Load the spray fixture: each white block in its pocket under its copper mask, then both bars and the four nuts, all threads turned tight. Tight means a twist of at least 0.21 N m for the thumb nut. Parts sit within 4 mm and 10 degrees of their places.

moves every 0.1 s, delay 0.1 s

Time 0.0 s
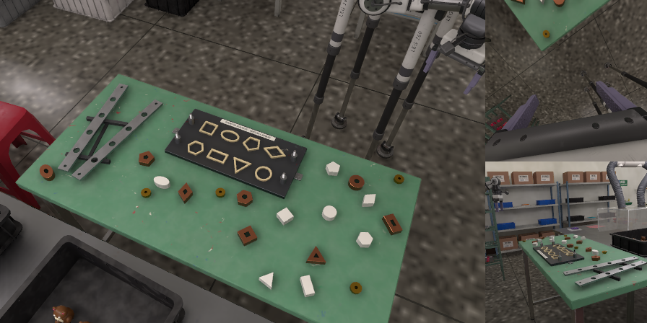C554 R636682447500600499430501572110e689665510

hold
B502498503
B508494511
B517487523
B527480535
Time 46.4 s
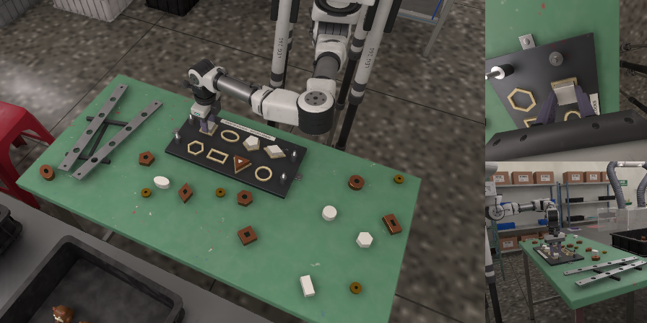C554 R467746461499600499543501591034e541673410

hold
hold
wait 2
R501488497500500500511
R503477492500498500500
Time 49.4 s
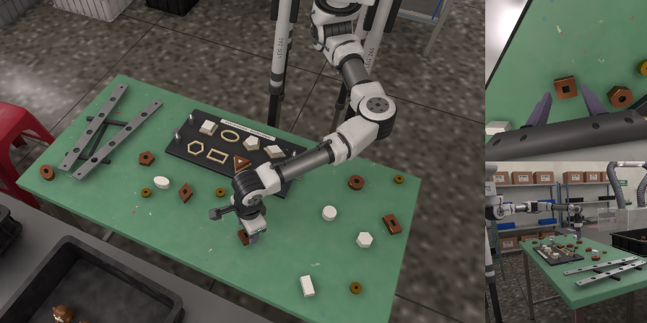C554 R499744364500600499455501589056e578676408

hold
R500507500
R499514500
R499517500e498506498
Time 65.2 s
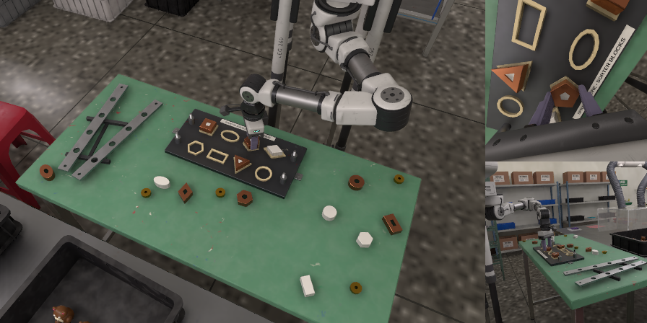C554 R504746445500600499482501598058e586670410

hold
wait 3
R501487499500500500493
R504475495
R516469483500501500500
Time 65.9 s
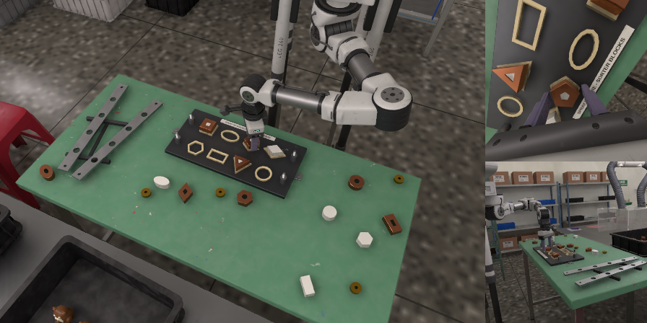C554 R504744445500600499482501598058e586669411

R528473470500502499500
R536480460500503500500e553490524
R539488457500504500500e553494527
R541494456500504500500
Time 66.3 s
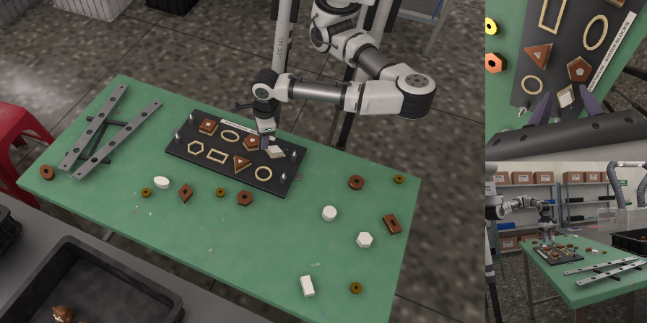C554 R515733432500600499485501599051e607664420

R541496456500503499500
R541498456500503500500
R541500456500503500500e529504524
R541501455500503500500e525502522
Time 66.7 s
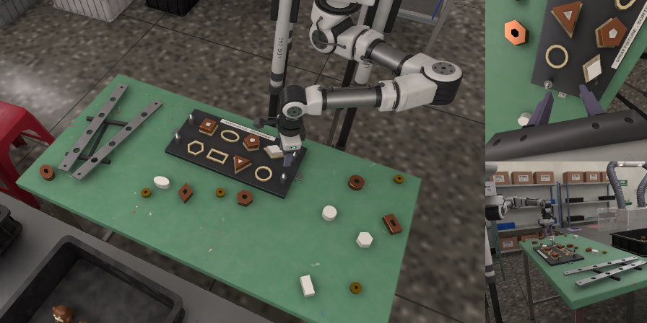C554 R532731414500600500489500599051e623666431

R541500455499504499500
R541500456499504499500
R541501456500503500500
R541501456500503500500e509503510
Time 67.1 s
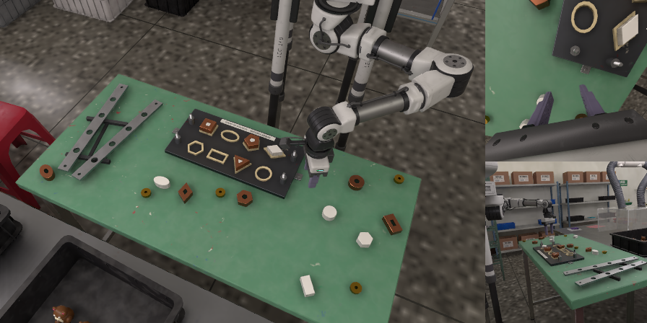C554 R549731396500600499494501600051e630668437

R541502456499504500500e506502507
R541502456499504499500e503503503
R540505456500503500500e501506500
R539508456500503500500e499507498
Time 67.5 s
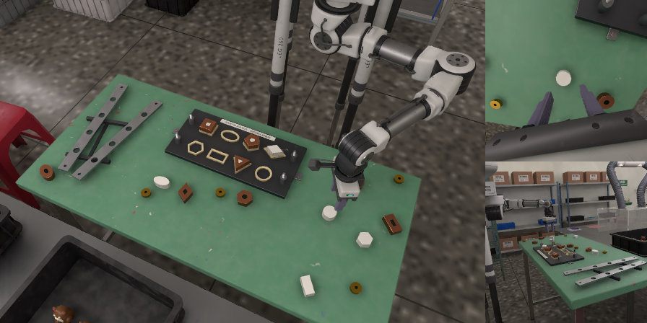C554 R565732378500600500499500600051e632670439

R537512459499503500500e496510494
R530517466499503499500e495511493
R522521475
R512521486
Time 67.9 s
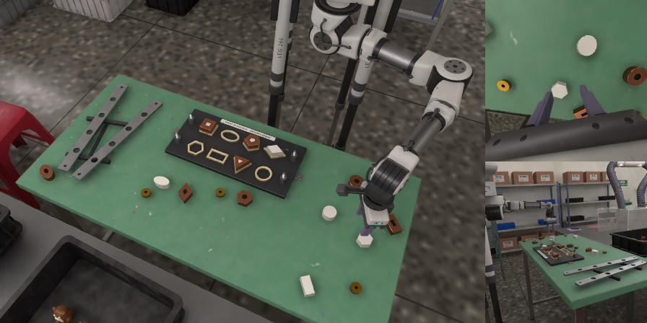C554 R579737362500600500503500600051e630674437

R505518494
R500511499
hold
hold
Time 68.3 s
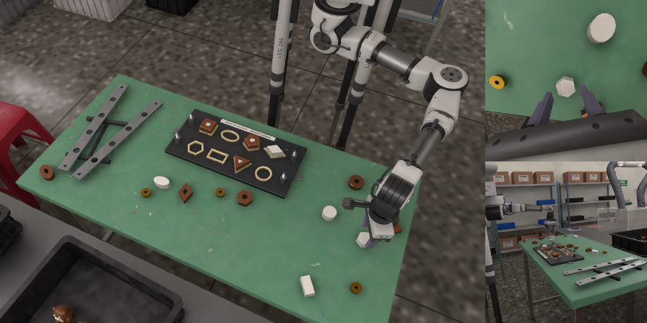C554 R582743360501600499503501600051e630677436

hold
R500506499
R500513499
R500516500
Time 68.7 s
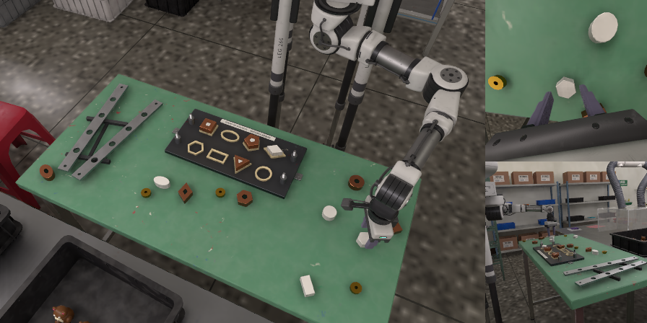C554 R582745360501600499503501600051e630677436

R500514500
R500508500
hold
hold
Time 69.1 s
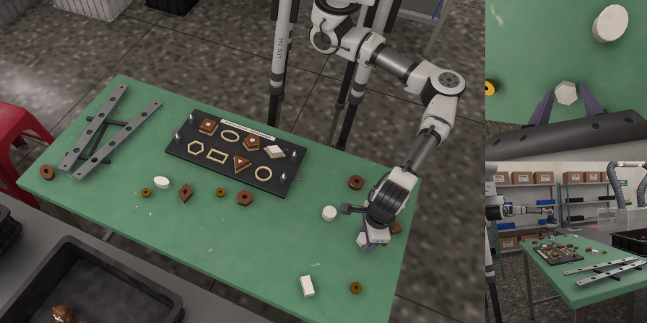C554 R582749360501600499503501600051e630681436

R500500500500501500460
R500500500500501500460
R500500500500500500460
hold
R500500500500500500460
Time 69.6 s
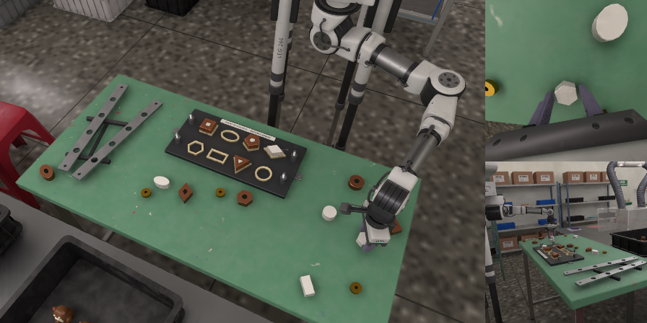C554 R582749360501600499504501600037e630681436

R500500500500500500490
R500500500500500500490e500496500
R500500500500500500490
hold
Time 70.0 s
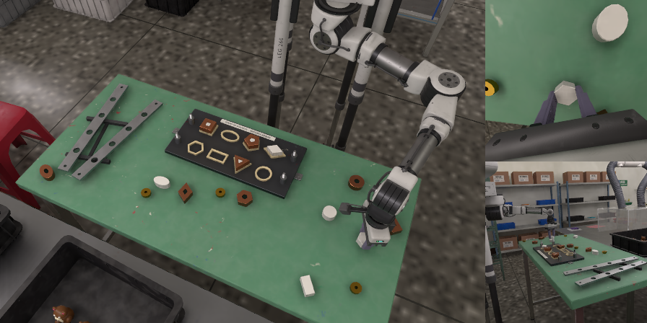C554 R582749360501600499504501600036e630680436

hold
hold
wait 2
R498487502
R493475504500501500500
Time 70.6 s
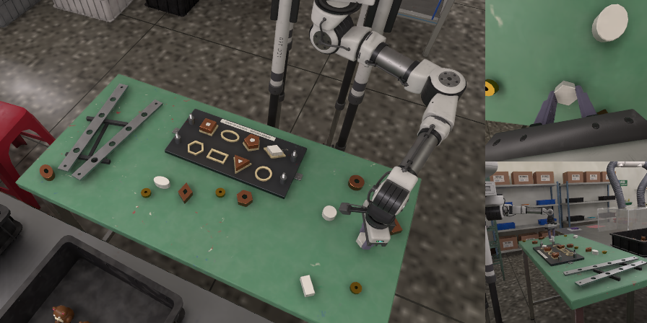C554 R581749360501600499504501600036e630680436

R481467512500503500500
R468469521500504500500e499482500
R458476527500504500500e496484497
R454483530500504500500e493487494
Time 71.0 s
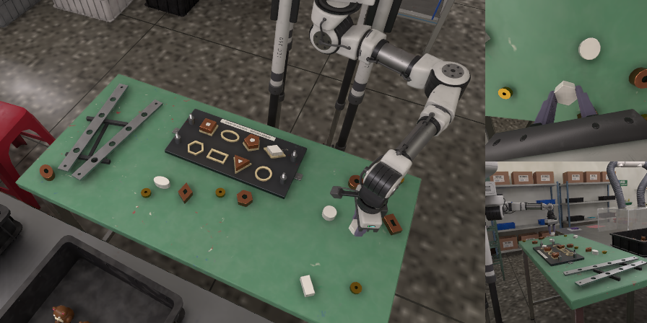C554 R570736367501600498508501600036e629672436

R451490531501505501500e491494491
R451494531501505501500e489497489
R450498532501505500500e484497485
R451500532500504500500e482498484
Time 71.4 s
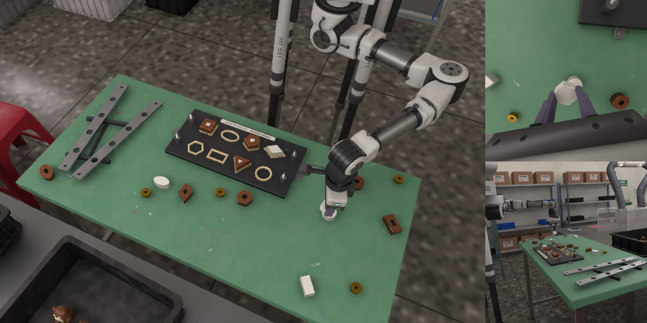C554 R550733380501600499515501599036e625670432

R451499532500504500500e480497483
R451499532500505501500e477497482
R450500532500505500500
R451500531500505500500
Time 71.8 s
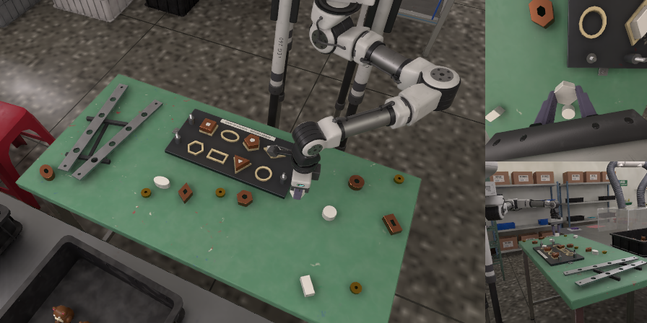C554 R530733393501600499521501598036e615669424

R451500531500504500500
R451500532501504501500e462500479
R451500532501505501500e458497480
R451500531500505500500e456497481
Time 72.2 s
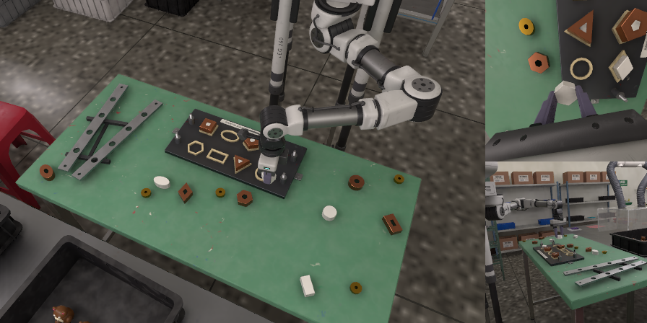C554 R510733406500600499527501596036e600669415

R451500531500504500500e454498483
R451500532500504500500
R451500532500504500500
R451501531500505501500
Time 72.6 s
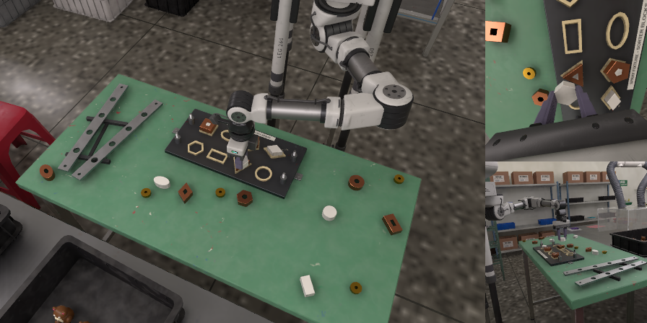C554 R490733419501600499533501594036e580669409

R451502531500505501500e446501494
R451503531500505500500e445500497
R452505531500504500500e446502500
R455509529500504500500e449507503
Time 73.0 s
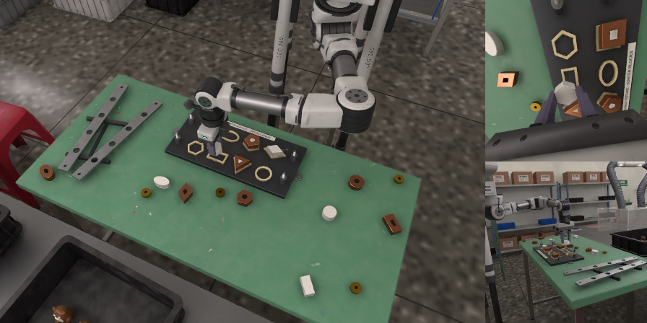C554 R470735432500600499539501592036e557669408

R463512524500503501500e457508505
R471515519500503501500e467510505
R483517511e482508503
R493516505e490507502
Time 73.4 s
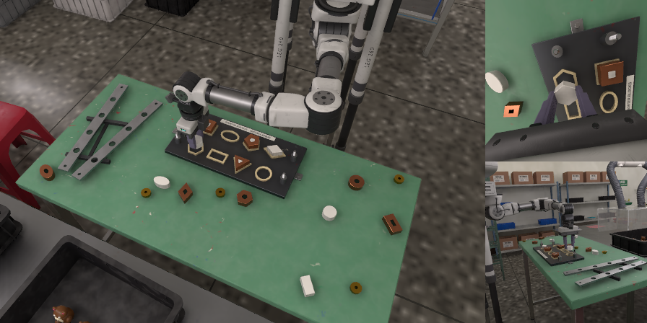C554 R458740441500600499543501590036e543673410

R499510501e499504500
R500503500500500500500e499504500
Re500501500
hold
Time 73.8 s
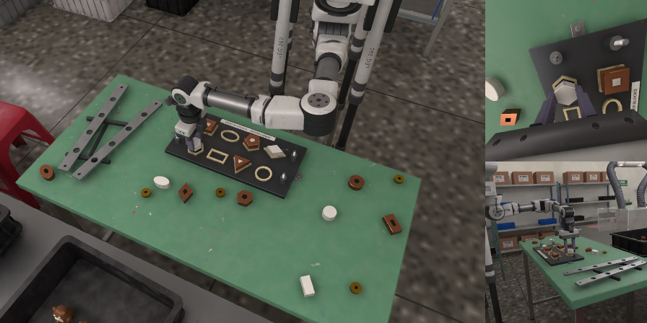C554 R458743441500600499543501590036e542674410

hold
R500501500
R500503500
R500505500
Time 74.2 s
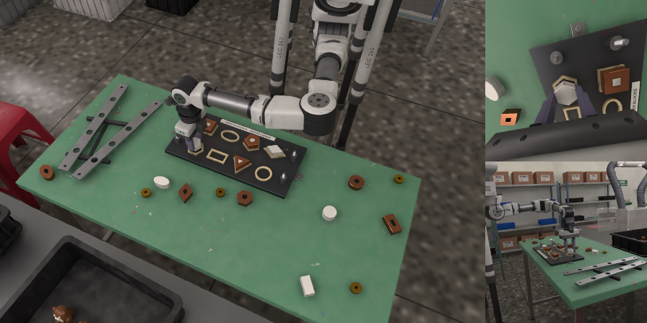C554 R458743441500600499543501590036e542674410

R500506500
R500506500
R500506500
R500505500
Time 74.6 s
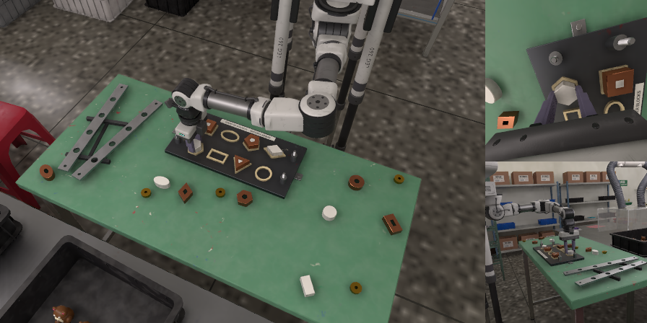C554 R458746441500600499543501590036e542676410

hold
hold
R500500500
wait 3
R500500500500500500511
hold
hold
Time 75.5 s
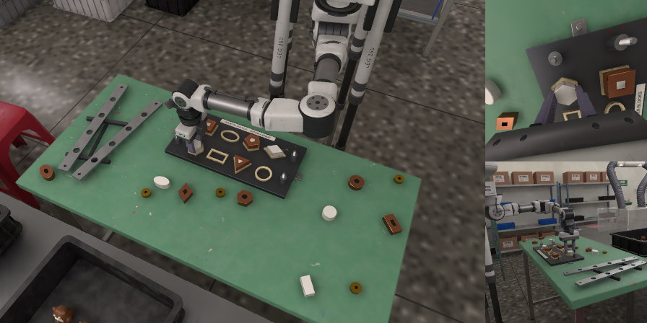C554 R458746441500600499543501590037e542676410

hold
hold
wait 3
R501489498500500500511
R504479495
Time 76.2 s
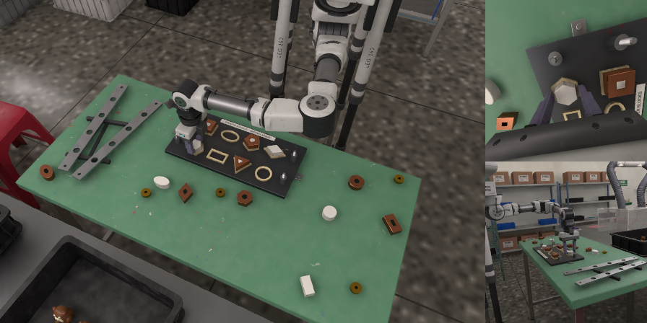C554 R458745440500600499543501590047e542676410

R515474483500499500500
R526479471500498500500e534487495
R534486461500497500500e543490495
R536492458e544493497
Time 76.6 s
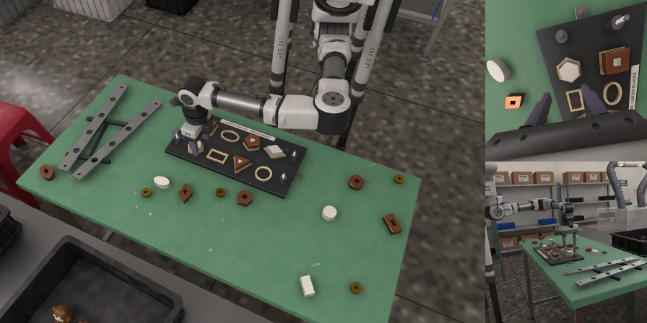C554 R465737432500600499541501591058e550672409

R536496458500498500500
R536499458500498500500
R537501458500497500500
R537503458e539500504
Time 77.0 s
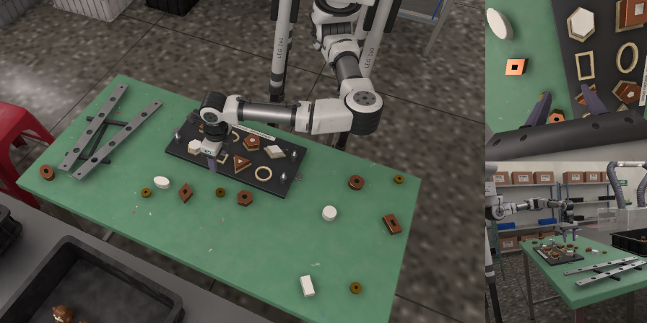C554 R481735413499600499538501592058e572671408

R535505459500498499500e535499505
R533508462500498499500
R527513469500498500500
R520517477
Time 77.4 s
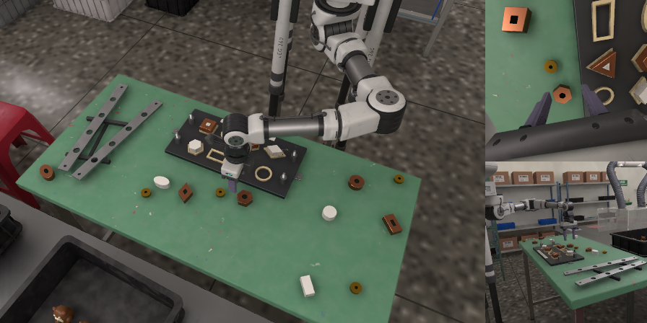C554 R495738398500600499536501593058e584673410

R511517487
R504515495
R500509499
R500504500
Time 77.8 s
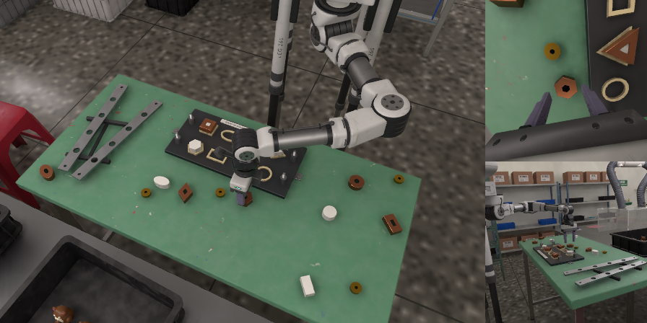C554 R498744394500600499535501594058e586676410

hold
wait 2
R500506500
R500513500e499503498
R500516500
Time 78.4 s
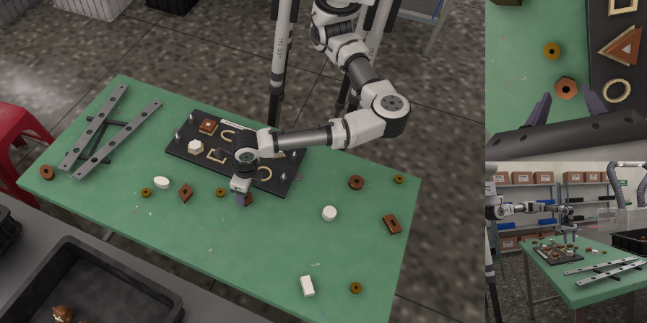C554 R498746394500600499535501594058e586677410

R499514500
R500509500
R500503500500499500500
hold
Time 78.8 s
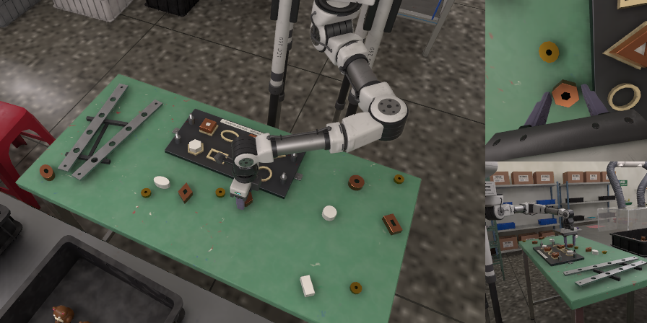C554 R498751394500600499535501594058e586679410

R500499500500500500460
R500500500500500500460
R500500500500500500460
hold
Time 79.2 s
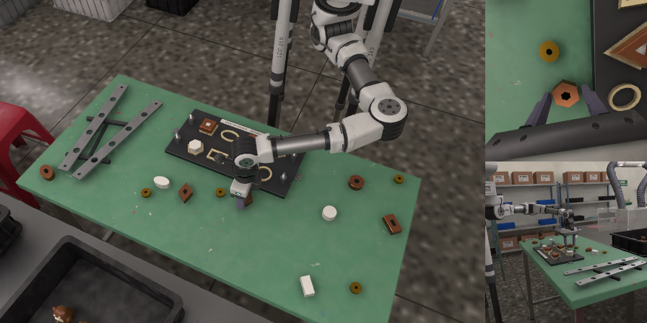C554 R498751394500600499535501594057e586679410

R500500500500500500460
R500500500500500500490
R500500500500500500490
R500500500500500500490
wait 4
R499487500
R497473503500501500500
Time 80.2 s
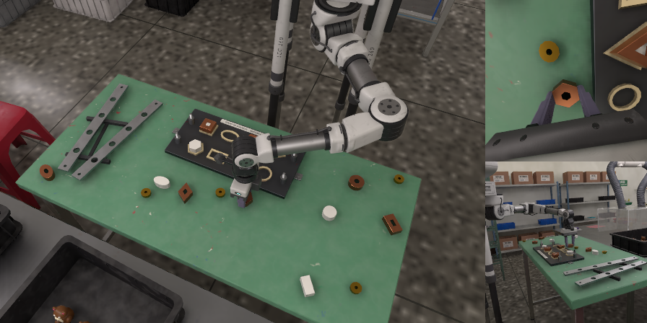C554 R498751394500600499535501594043e586678410

R489461512e493479499
R481460523500502500500e486477498
R472466533e475482496
R466476539500502500500e470487496
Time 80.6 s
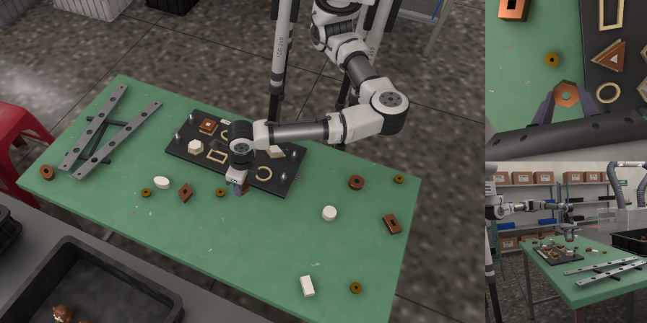C554 R494737399500600499536501593043e583672410

R463487543500502500500e463491496
R462493544500502500500e461496496
R461498545501502500500e458499497
R461502545501502500500e456501499
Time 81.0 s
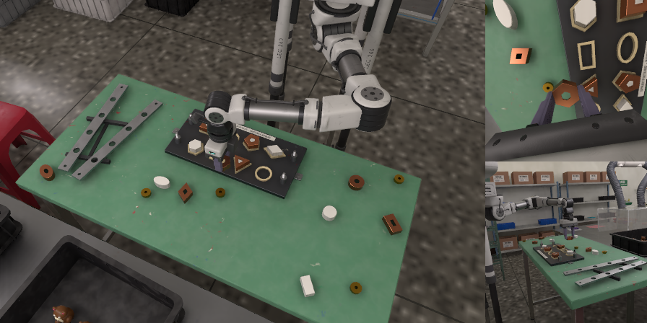C554 R477730418500600498539501592043e565668408

R463506543500502500500e454502502
R464507541500502500500e455503504
R470512534500502501500e461506505
R477516526
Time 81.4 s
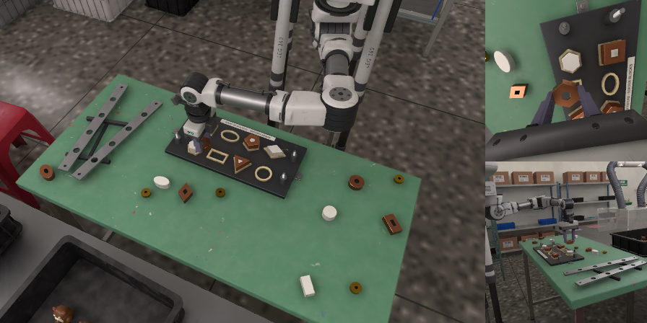C554 R462733435500600499541501591043e547669409

R488518514
R495516507
R499510501
hold
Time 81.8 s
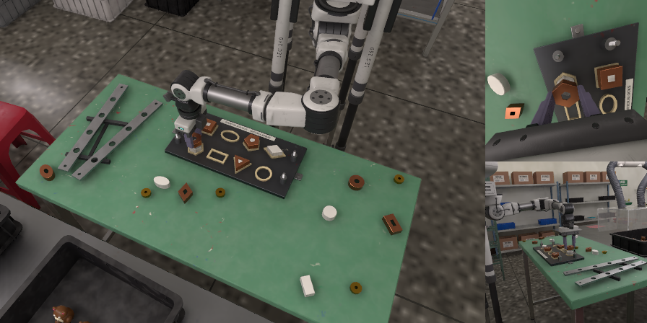C554 R458740441499600499542501591043e543673410

hold
hold
R500501500
R500502500500501500500
R501504500
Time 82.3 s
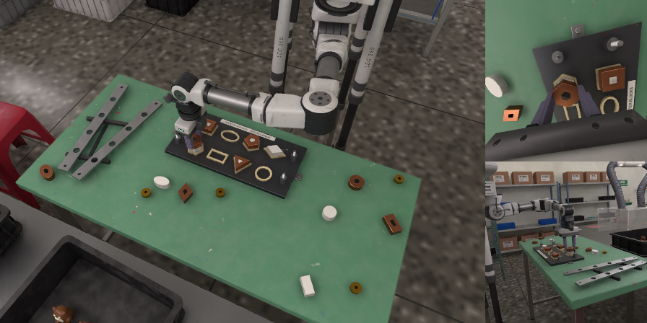C554 R458740441499600499542501591043e543673410

R501505500
R500506500
R500506500
R500506500
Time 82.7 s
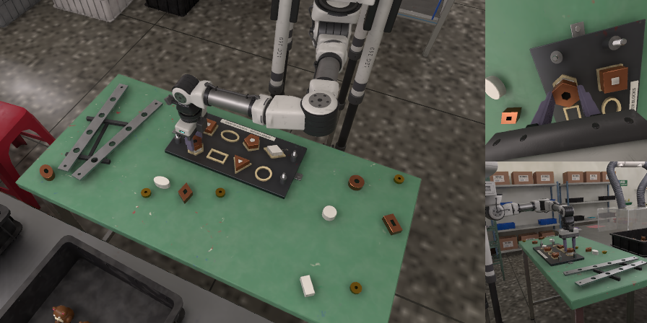C554 R458743441499600499543501590043e543674410

R500506500
R500506500
R500506500
R500505500
